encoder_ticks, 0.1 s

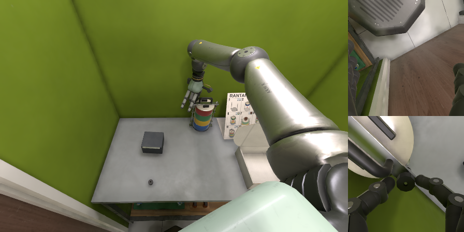R joints 97 29 -122 41 -76 26 -15, 673 -413 1053, 0 0 -100, -47 88 0, 27, tips 0 -24 145, 23 95 136, 0 20 146, -23 96 135. L joints -42 4 -9 127 0 -97 -45, 163 196 815, -22 0 -98, -56 82 12, 126, tips 0 76 145, 23 -74 147, 0 -74 147, -23 -74 147. Torso joints 870. Base. Head -24 46. Camera 128 -34 1597, 63 -28 -72, -41 -91 0
3155,2381,658,2511,1188,2339,1875,27,0,-24,145,23,95,136,0,20,146,-23,96,135,1572,2099,1951,3492,2045,942,1535,126,0,76,145,23,-74,147,0,-74,147,-23,-74,147,870,0,0,2048,1773,2569

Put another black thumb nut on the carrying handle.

3184,2391,666,2539,1164,2332,1877,31,0,-27,145,23,99,133,0,24,146,-23,99,133,1572,2099,1951,3492,2045,943,1535,126,0,76,145,23,-74,147,0,-74,147,-23,-74,147,870,0,0,2048,1774,2569
